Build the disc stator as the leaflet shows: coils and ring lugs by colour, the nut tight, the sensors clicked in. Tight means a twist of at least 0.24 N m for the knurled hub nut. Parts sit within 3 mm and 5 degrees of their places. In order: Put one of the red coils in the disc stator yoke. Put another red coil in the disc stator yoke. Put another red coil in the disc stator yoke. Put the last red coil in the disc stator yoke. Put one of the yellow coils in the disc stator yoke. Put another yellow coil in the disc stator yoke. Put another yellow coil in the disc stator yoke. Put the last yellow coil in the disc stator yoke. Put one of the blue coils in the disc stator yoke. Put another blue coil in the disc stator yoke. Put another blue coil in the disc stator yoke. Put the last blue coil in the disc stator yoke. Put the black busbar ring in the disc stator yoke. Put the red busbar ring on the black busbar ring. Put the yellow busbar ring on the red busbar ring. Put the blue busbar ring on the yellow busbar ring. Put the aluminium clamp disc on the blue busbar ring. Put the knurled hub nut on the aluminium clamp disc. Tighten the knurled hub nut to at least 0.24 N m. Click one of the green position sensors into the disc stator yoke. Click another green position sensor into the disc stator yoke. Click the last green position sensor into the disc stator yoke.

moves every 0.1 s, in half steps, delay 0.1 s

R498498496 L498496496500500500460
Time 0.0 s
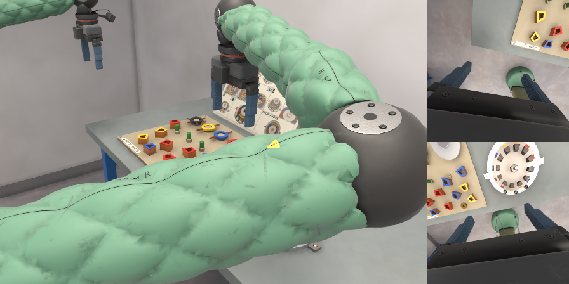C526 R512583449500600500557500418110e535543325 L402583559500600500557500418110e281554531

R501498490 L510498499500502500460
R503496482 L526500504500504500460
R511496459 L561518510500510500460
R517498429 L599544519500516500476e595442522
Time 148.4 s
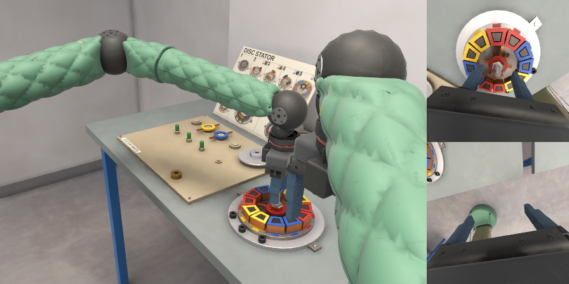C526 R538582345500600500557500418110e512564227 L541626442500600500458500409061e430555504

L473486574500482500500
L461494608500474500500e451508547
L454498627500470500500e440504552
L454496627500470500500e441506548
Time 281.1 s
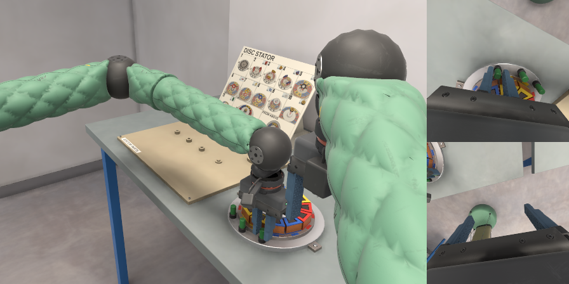C526 R538582345500600500557500418110e512567228 L529641417501600500429500571021e435574501

L498448500
L498414500
L496392500500500502540e505452488
L496380500500500502540e503442486
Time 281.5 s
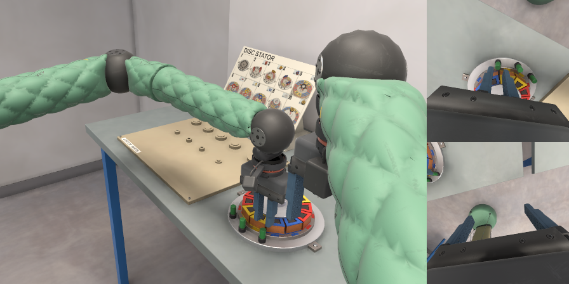C526 R538582345500600500557500418110e512567228 L530625417500600500429500571021e434567501

L498392500500500500540e503452486
L498418502500500500540e505470486
L498450502500500500526e507484488
hold
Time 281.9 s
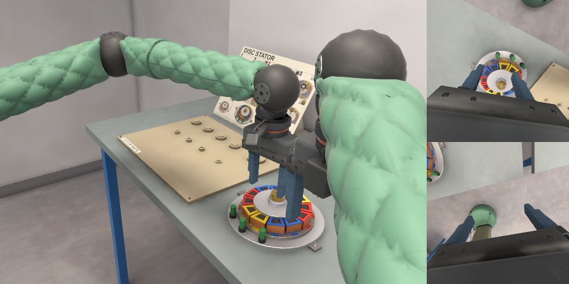C526 R538582345500600500557500418110e512567228 L530608417500600500429500571070e433558499

L498492500
hold
hold
hold
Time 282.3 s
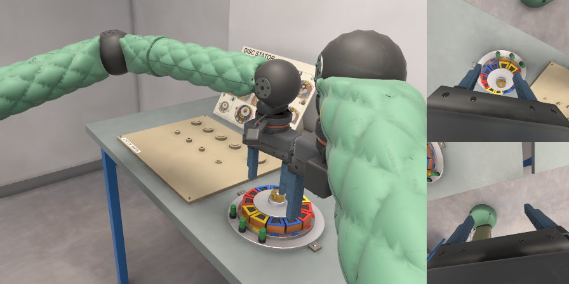C526 R538582345500600500557500418110e512567228 L530607417500600500429500571070e433557499

hold
hold
hold
hold
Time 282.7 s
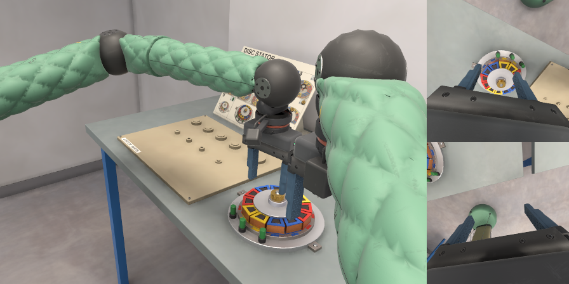C526 R538582345500600500557500418110e512567228 L530607417500600500429500571070e433557499

hold
hold
hold
hold
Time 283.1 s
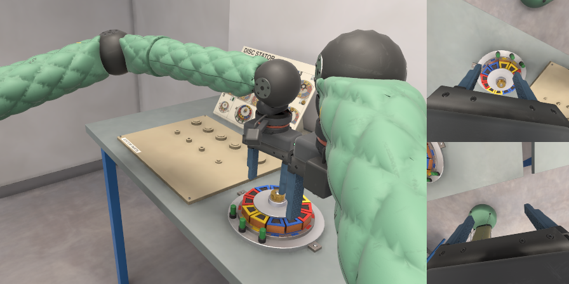C526 R538582345500600500557500418110e512567228 L530607417500600500429500571070e433557499

done
